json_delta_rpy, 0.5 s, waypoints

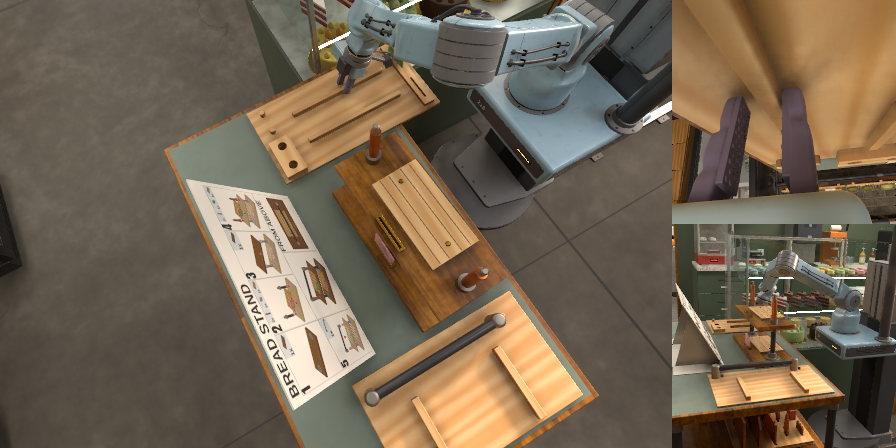R 491 -250 24, 34 1 -94, -2 100 0, 24. Base. Camera 798 332 853, -11 -30 -95, -87 48 -5

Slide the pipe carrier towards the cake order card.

{"arm": {"position": {"x": 1.3, "y": -0.3, "z": -0.1}, "grip": 0.01}}
